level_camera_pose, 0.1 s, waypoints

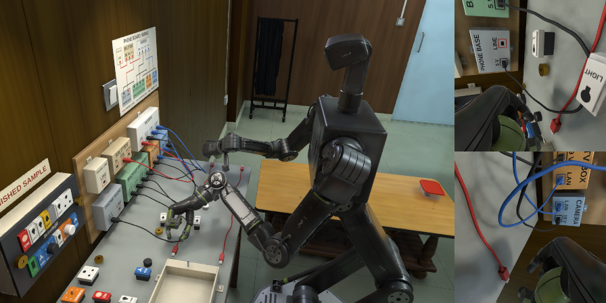R -36 736 1348, 11 68 73, -99 2 13, 13, tips 15 27 124, 15 66 125, 6 43 75, -10 40 66, -21 39 59. L -134 740 809, -15 66 -74, 98 0 -20, 13, tips 15 -27 125, 15 -67 125, 6 -43 74, -10 -40 66, -22 -39 59. Base. Camera 794, 2 46 89, 100 -5 0
R491684587511568573401502513013t500500500i500500500m500500500r500500500l500500500 L467685452485566426598500480013t500500500i500500500m500500500r500500500l500500500 B500500500

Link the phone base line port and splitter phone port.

R490688589512568573401501516013m500500499r500500499 L467688452487566426598500482013t500501499i499500500r500499500l501499500 B500499500
